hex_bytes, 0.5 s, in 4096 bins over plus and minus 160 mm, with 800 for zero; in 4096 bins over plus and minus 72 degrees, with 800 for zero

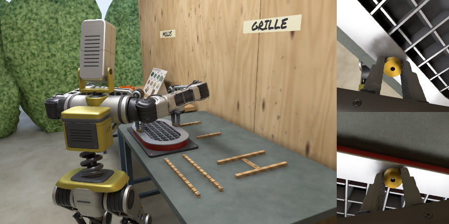R 27 500 1521, 0 100 0, 74 0 -67, 25. L -180 501 1438, 0 100 0, 84 0 -54, 25. Base. Camera 569, -1 27 96, 100 4 0

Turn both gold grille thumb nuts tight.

8047FB8017FA7FDC27D28800800800802800C68D25800800800
